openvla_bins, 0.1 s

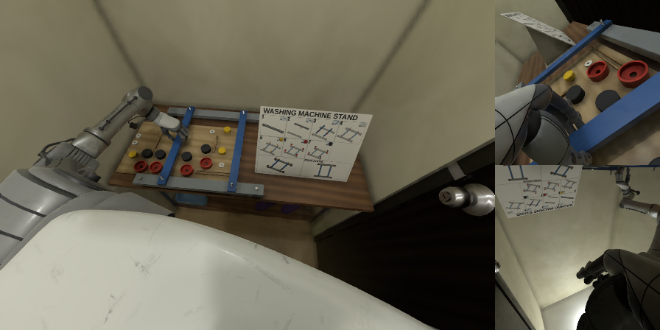R 281 406 368, 50 -67 -55, -60 -73 35, 104, tips 9 -10 133, 25 112 135, 7 113 135, -11 113 131. L -341 -123 853, -1 51 86, -100 -9 4, 30, tips 15 -28 134, 25 -74 135, 7 -74 136, -11 -74 132. Base. Camera 718, 0 -53 -85

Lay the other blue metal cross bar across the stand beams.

128 128 128 128 128 128 255 128 128 128 128 128 128 128 128 128 128 128 128 128 128 129 128 128 128 37 128 132 130 128 126 130 128 127 128 128 127 128 128 128 128
